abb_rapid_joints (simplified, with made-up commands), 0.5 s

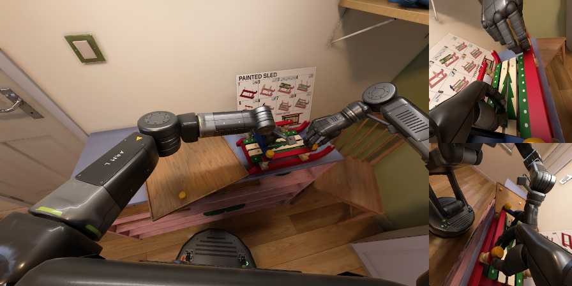R joints 69 60 -61 73 113 -93 -86, 458 -373 136, 0 0 -100, -14 99 0, 23, tips 15 28 125, 24 66 126, 6 67 126, -10 40 66, -21 39 60. L joints 80 -8 -92 66 57 -54 38, 498 -212 80, 0 0 -100, -71 70 0, 15, tips 15 -33 125, 23 -64 126, 6 -63 125, -10 -40 66, -21 -39 60. Torso joints 294. Base. Head 3 49. Camera 86 3 580, 63 4 -78, 5 -100 0
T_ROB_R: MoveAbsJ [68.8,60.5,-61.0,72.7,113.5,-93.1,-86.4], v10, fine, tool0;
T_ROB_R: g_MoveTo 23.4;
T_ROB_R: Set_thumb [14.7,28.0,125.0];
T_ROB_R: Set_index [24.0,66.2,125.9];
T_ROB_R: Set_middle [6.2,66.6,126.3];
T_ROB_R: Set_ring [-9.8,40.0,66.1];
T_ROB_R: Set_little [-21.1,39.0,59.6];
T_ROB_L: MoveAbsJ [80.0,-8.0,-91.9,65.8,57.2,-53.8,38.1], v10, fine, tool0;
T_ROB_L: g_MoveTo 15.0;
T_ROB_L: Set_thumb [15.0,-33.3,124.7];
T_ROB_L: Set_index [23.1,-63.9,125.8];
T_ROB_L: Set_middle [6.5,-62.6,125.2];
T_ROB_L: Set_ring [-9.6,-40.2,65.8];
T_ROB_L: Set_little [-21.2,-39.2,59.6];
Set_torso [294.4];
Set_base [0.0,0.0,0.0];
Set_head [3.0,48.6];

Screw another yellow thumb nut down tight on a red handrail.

T_ROB_R: MoveAbsJ [60.0,77.7,-60.0,100.2,97.0,-55.0,-23.2], v300, fine, tool0;
T_ROB_R: g_MoveTo 5.7;
T_ROB_R: Set_thumb [17.0,48.0,118.5];
T_ROB_R: Set_index [22.1,54.4,122.6];
T_ROB_R: Set_middle [6.3,56.3,121.7];
T_ROB_R: Set_ring [-9.8,40.2,62.3];
T_ROB_R: Set_little [-20.1,39.1,56.3];
T_ROB_L: MoveAbsJ [78.5,-7.9,-93.1,65.5,55.7,-52.5,38.9], v30, fine, tool0;
T_ROB_L: g_MoveTo 23.8;
T_ROB_L: Set_thumb [18.4,-23.5,126.5];
T_ROB_L: Set_index [24.2,-62.8,125.9];
T_ROB_L: Set_middle [6.6,-62.8,125.2];
T_ROB_L: Set_ring [-10.0,-40.4,65.2];
T_ROB_L: Set_little [-20.9,-39.0,59.1];
Set_base [0.1,0.0,0.0];
